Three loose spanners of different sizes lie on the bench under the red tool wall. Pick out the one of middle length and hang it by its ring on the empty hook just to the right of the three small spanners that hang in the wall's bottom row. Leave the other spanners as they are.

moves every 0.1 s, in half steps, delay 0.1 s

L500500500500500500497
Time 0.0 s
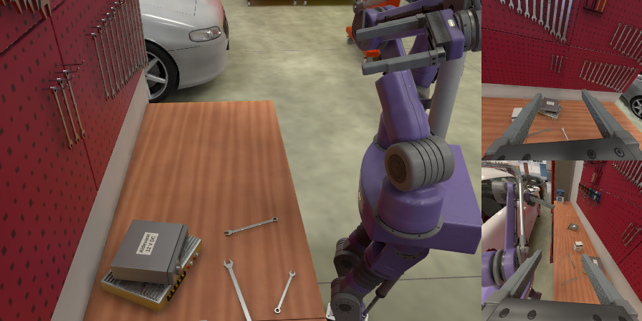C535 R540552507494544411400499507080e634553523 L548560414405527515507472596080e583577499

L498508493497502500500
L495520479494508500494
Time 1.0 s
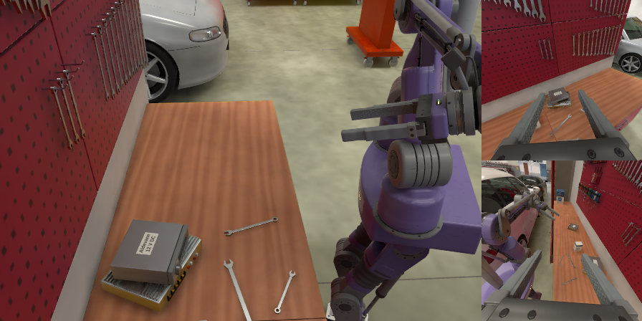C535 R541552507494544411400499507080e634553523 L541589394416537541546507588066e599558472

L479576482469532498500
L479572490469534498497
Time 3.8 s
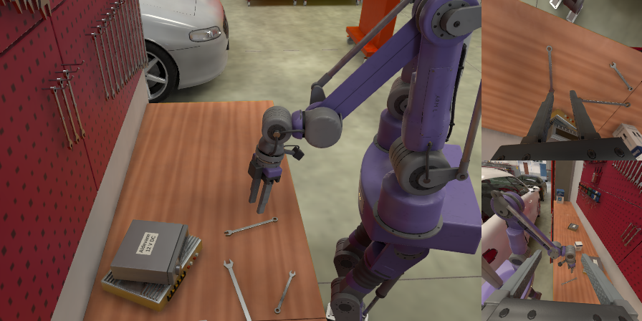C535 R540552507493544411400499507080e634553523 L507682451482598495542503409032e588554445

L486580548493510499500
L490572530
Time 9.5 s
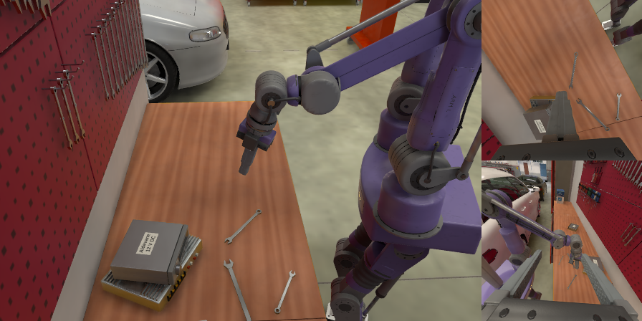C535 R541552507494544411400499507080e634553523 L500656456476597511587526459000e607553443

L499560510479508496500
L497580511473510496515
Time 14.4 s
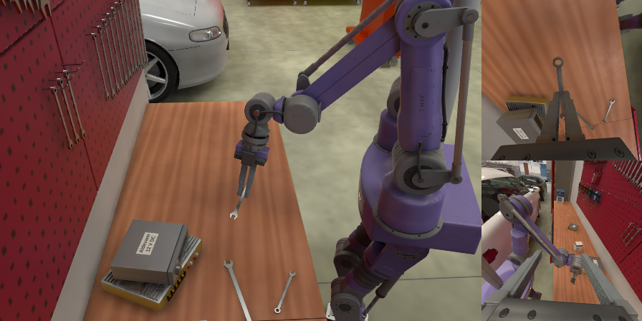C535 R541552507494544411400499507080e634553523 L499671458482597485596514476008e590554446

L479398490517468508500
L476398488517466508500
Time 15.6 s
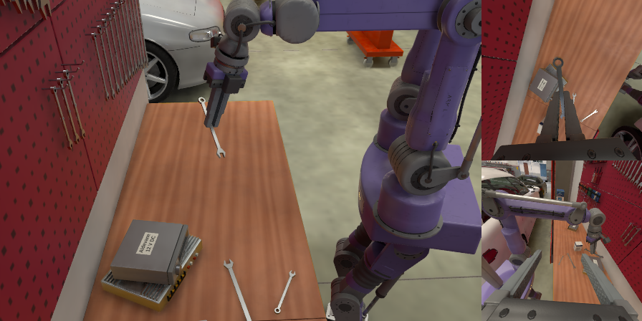C535 R540552507494544411400499507080e634553523 L479612448470595505581523554008e602553444

L453434482516468507500
L449438484516468507500
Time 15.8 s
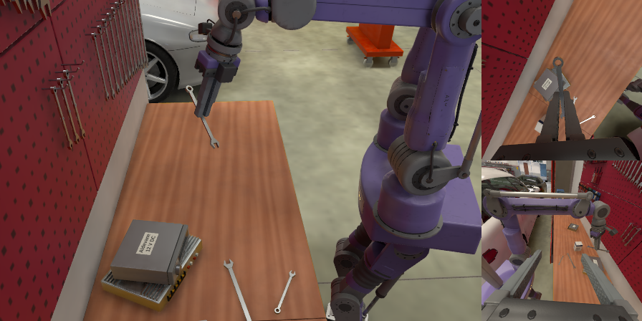C535 R541552507494544411400499507080e634553523 L474605446467594507573521564008e599553444

L446442484517468508500
L445448485517468508500
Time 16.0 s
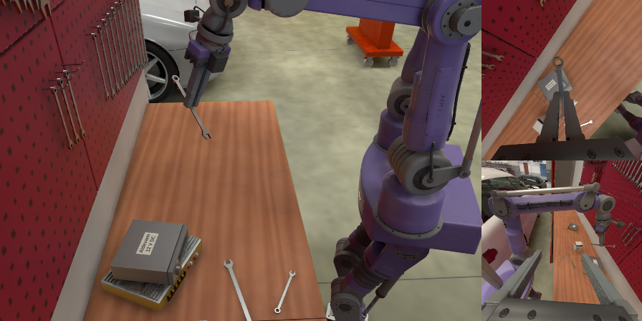C535 R540552507494544411400499507080e634553523 L468598444463593508564519574008e594553443

L443452487516468507500
L440456487516466507500
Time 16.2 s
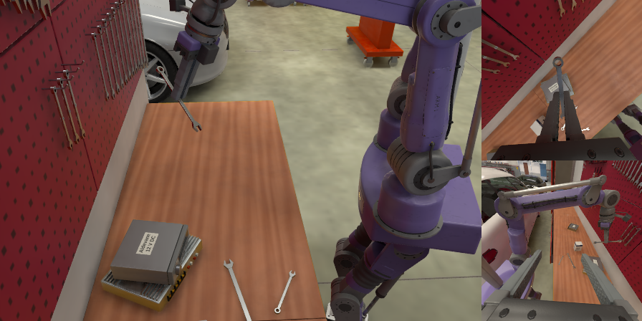C535 R541552507494544411400499507080e634553523 L462593443460591509555515582008e589554443

L439462488517466508500
L438468490517468508500
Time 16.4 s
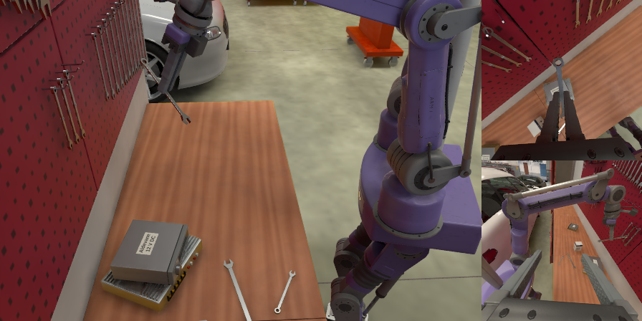C535 R540552507494544411400499507080e634553523 L456589441457590510543511590008e583555442

L440476489514470508500
L443482492513472507500
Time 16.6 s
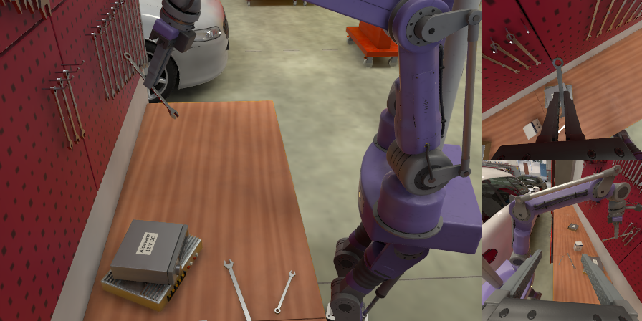C535 R540552507494544411400499507080e634553523 L449586440453588510532507594008e578556442

L453488496511476506500
L463492498510482504500
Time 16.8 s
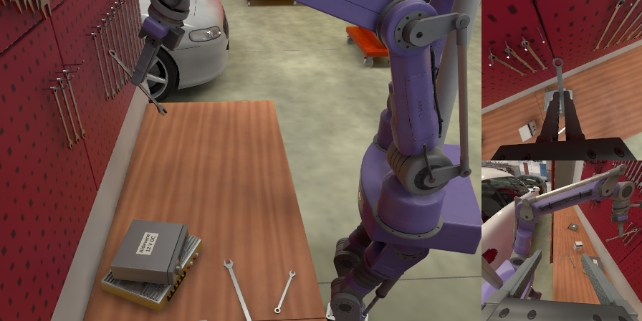C535 R540552507494544411400499507080e634553523 L444585439451586509523503597008e573558441

L475494498507488504500
L484496499503492503500
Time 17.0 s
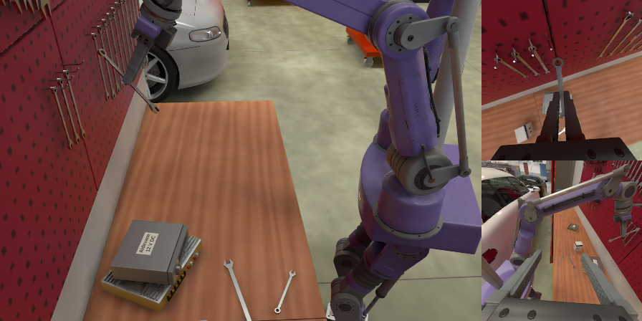C535 R540552507494544411400499507080e634553523 L441584439449586509518501598008e571559441

L492500500501496501500
hold
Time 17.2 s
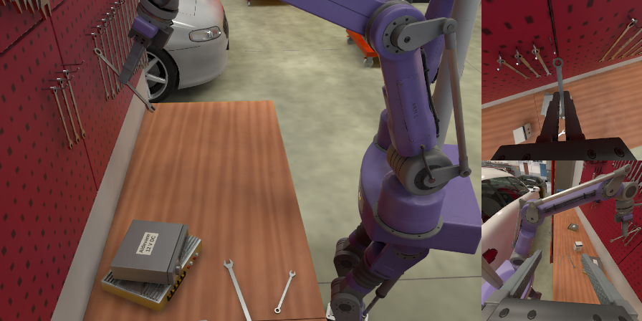C535 R540552507494544411400499507080e634553523 L440584439448585509516500599008e570559441

L500500500
hold
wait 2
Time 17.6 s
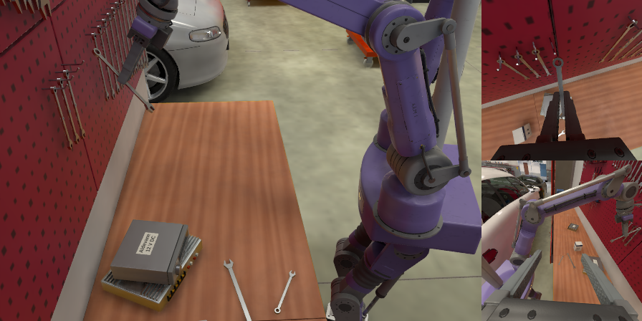C535 R540552507494544411400499507080e634553523 L440584439448585509517500599008e570559441

L494502500
L487506499
L483510500
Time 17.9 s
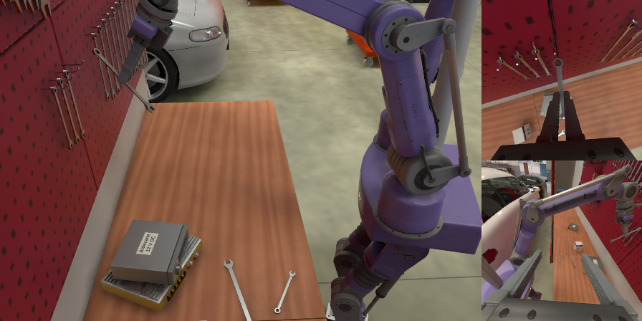C535 R541552507494544411400499507080e634553523 L439584439448585509517500599008e569560441

L483510500
L486508500500498500500
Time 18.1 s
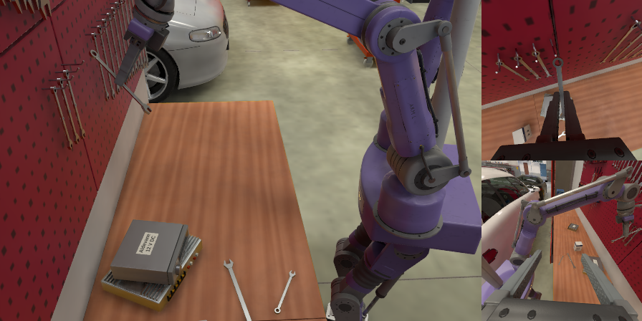C535 R540552507494544411400499507080e634553523 L437585439448585509517500599008e567561441

L487506499
L489508500
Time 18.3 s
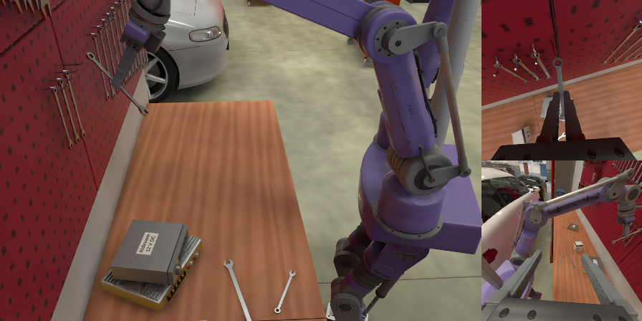C535 R540552507494544411400499507080e634553523 L435586439448585508516500599008e566561441

L489508500
L490508499
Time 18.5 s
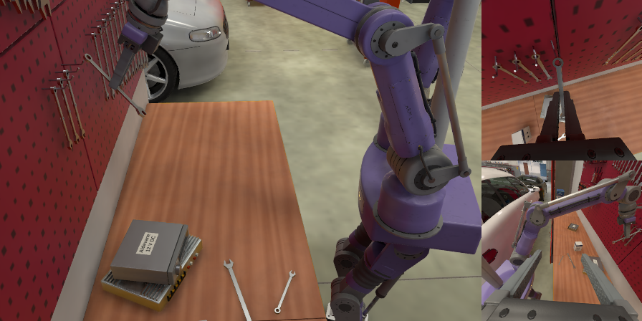C535 R540552507494544411400499507080e634553523 L434587439448585508516500599008e565562441

L492506500
L492506500
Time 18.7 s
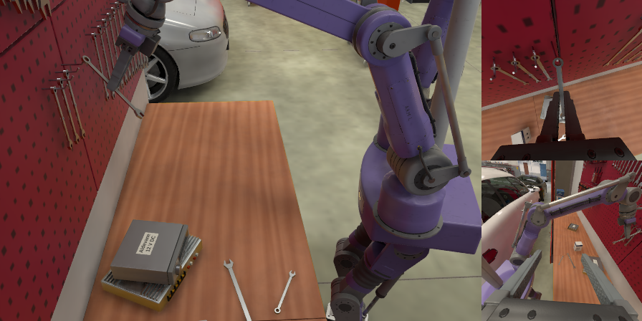C535 R540552507494544411400499507080e634553523 L433588439448585508516500599008e564562441

L492508500501500504500
L486510500502500513500
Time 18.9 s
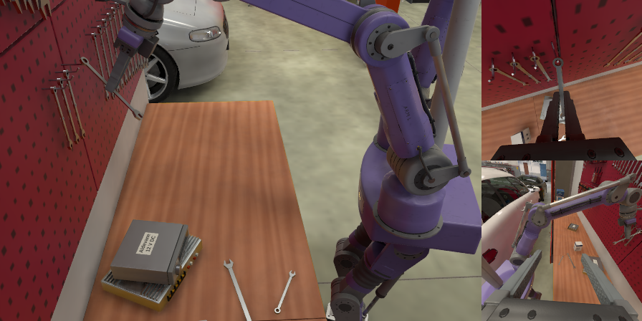C535 R540552507494544411400499507080e634553523 L432589439448585508516500599008e564562441

L483512500503500523500
L480512503505500527500
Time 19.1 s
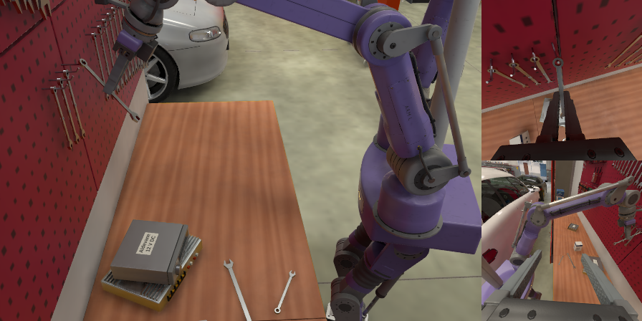C535 R540552507494544411400499507080e634553523 L430590439443582509516500599008e568560441

L476512502505500532500
L472512503505500535500
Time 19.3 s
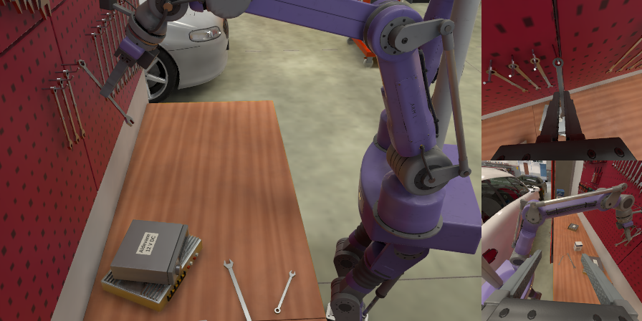C535 R541552507494544411400499507080e634553523 L428591439435575510516500599008e572558441

L469510503506500537500
L469508503506500537500
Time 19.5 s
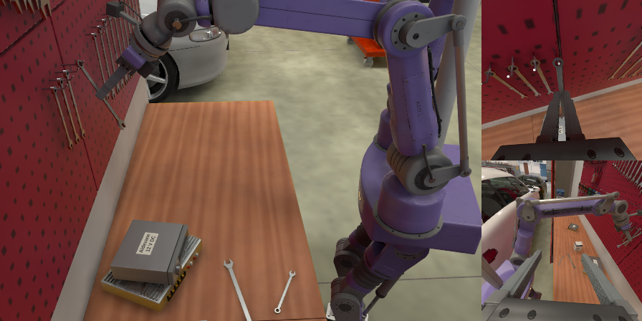C535 R540552507494544411400499507080e634553523 L425593440425565512516500599008e576557442

L469506503508500535500
L469506503506502534500
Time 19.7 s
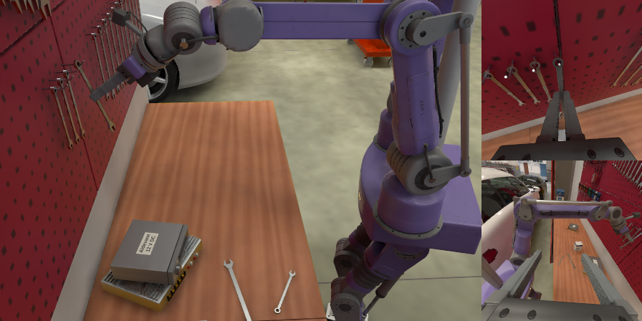C535 R540552507494544411400499507080e634553523 L422594440417554513516500599008e577556442

L470504502506500531500
L476504502503500525500
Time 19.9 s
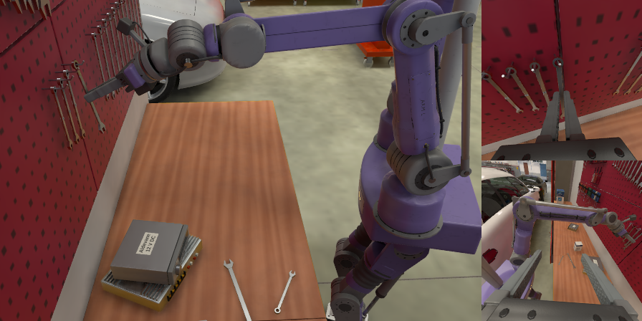C535 R541552507494544411400499507080e634553523 L418594440411543515516500599008e577557442

L482504502502500518500
L492502500502500510500
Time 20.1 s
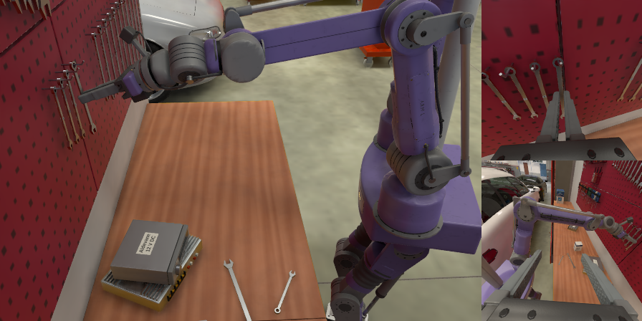C535 R540552507494544411400499507080e634553523 L416595441407535515516500599008e576557441

hold
hold
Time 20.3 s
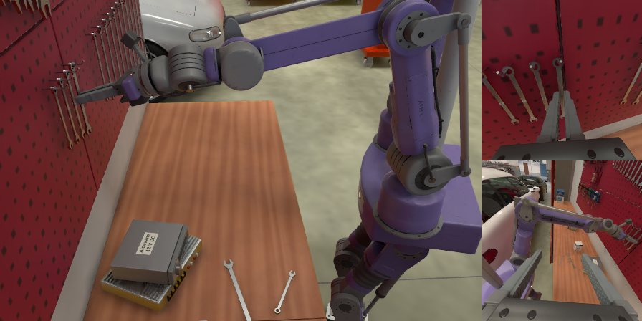C535 R540552507494544411400499507080e634553523 L415595441406532515516500599008e576557441

hold
L500500500500500500514
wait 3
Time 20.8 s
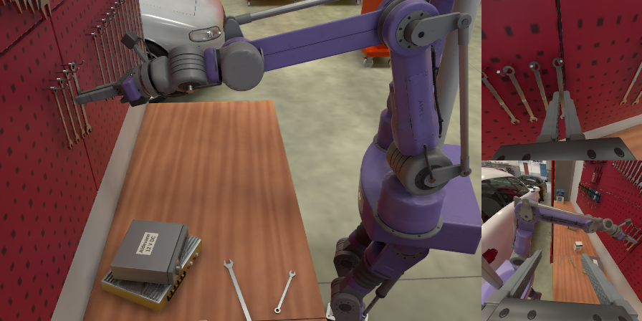C535 R540552507494544411400499507080e634553523 L415595441407532515516500599008e576557441

hold
hold
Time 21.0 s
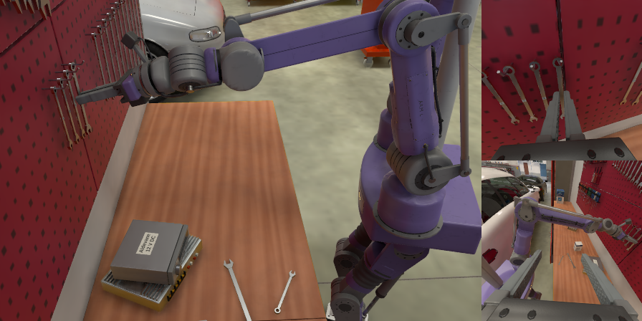C535 R541552507494544411400499507080e634553523 L415595441407532515516500599021e576557441

hold
hold
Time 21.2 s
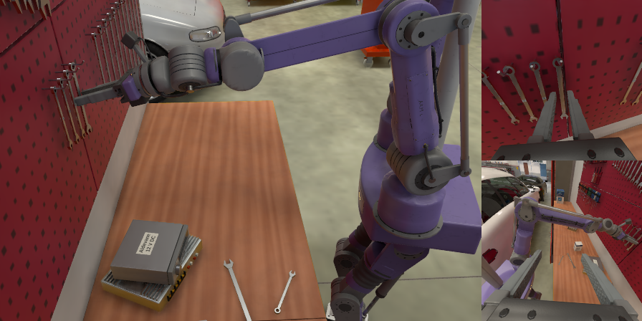C535 R540552507494544411400499507080e634553523 L415595441407532515516500599022e576557441

hold
L510496498
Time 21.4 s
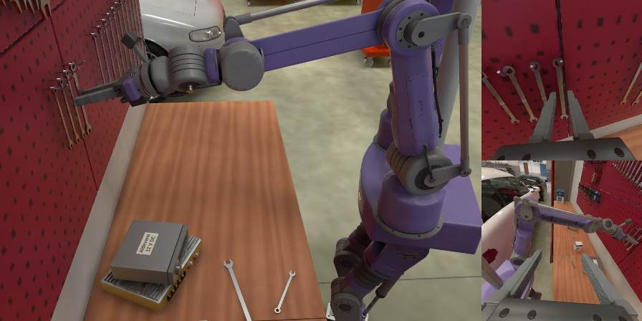C535 R540552507494544411400499507080e634553523 L415595441407532515516500599022e576557441

L524492495
L544484492
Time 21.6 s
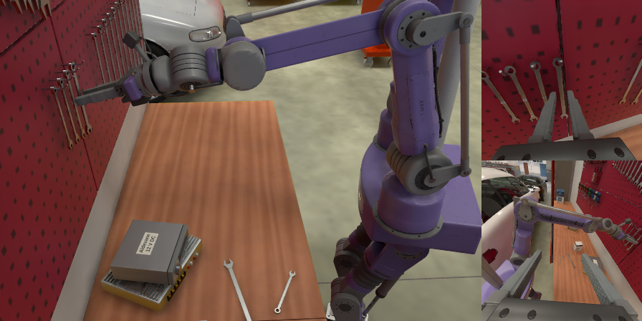C535 R540552507494544411400499507080e634553523 L417594440407532515516500599022e578556442

L562478491500500500534
L575474489
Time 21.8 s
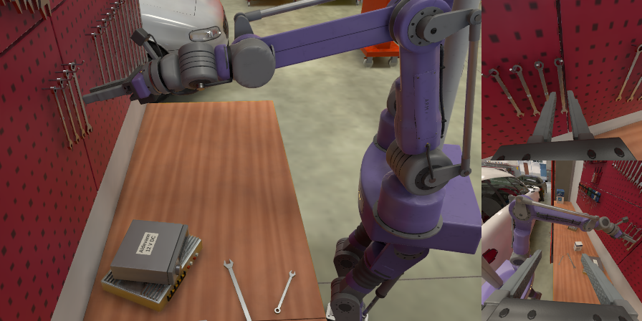C535 R540552507494544411400499507080e634553523 L424592439406532515516500599022e584555442

L576474488500500500540
L568478488500500500540
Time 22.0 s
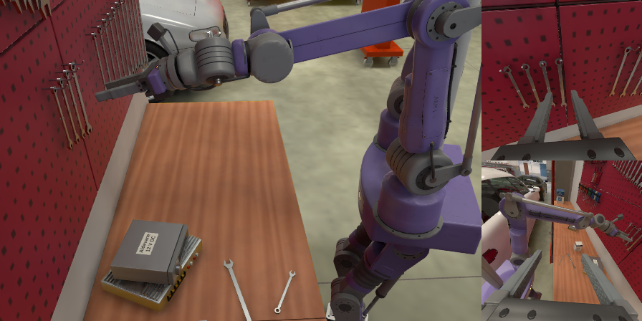C535 R541552507494544411400499507080e634553523 L432589438406532515516500599051e593553443

L554482491500500500529
L535488495
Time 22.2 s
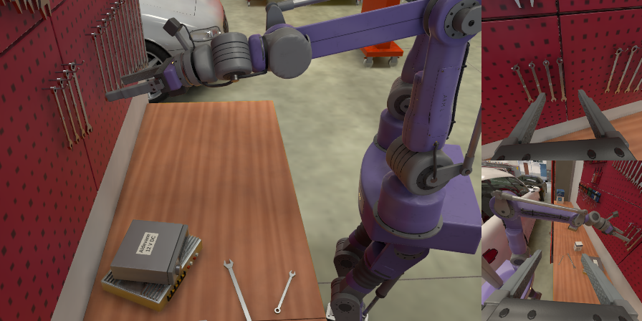C535 R541552507494544411400499507080e634553523 L439587437406532515516500599080e599553444

L520492497
L508496497
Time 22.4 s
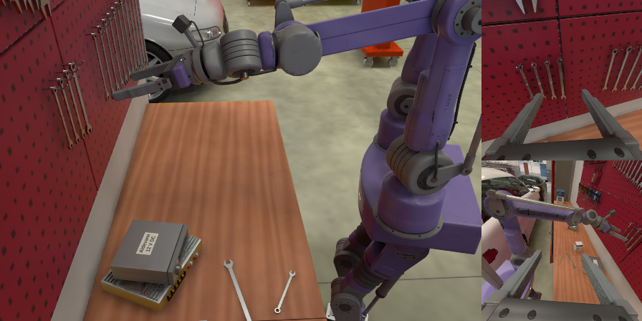C535 R541552507494544411400499507080e634553523 L441586436406532515516500599080e601553444

hold
hold
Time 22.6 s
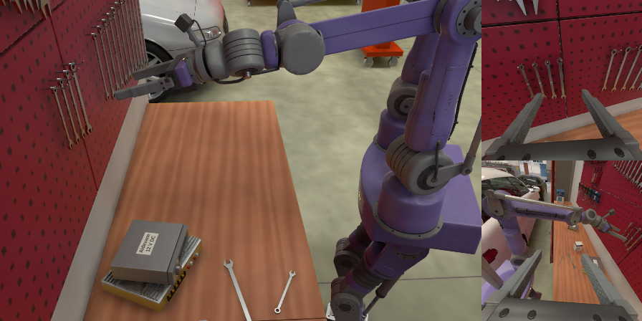C535 R541552507494544411400499507080e634553523 L441586436407532515516500599080e602553444

hold
hold
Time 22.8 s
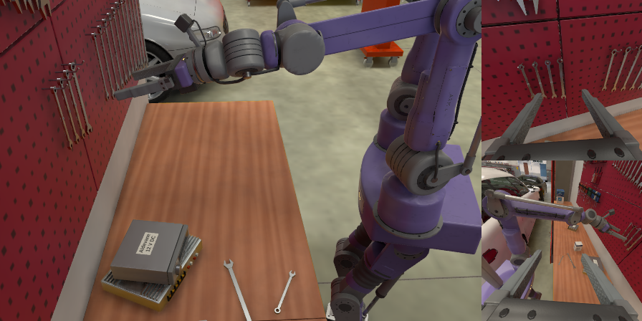C535 R540552507494544411400499507080e634553523 L441586436407532515516500599080e602553444

hold
hold
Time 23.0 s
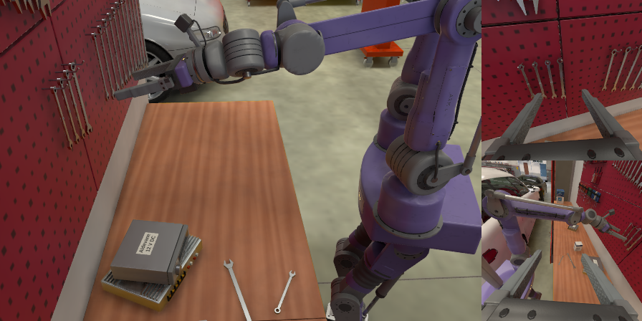C535 R541552507494544411400499507080e634553523 L441586436406532515516500599080e602553444

hold
hold
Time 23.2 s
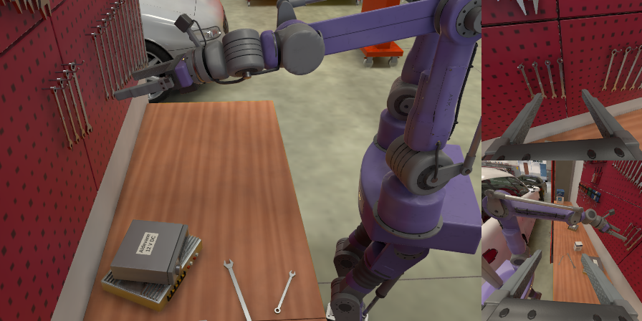C535 R541552507494544411400499507080e634553523 L441586436406532515516500599080e601553444

done
